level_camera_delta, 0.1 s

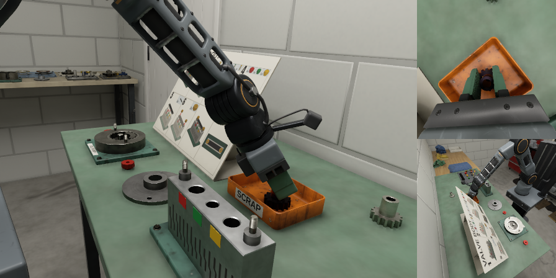R 149 253 487, 56 83 1, 2 0 -100, 25. Camera 297, 1 33 95, 100 -4 0

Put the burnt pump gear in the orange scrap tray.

R500503500500500500517
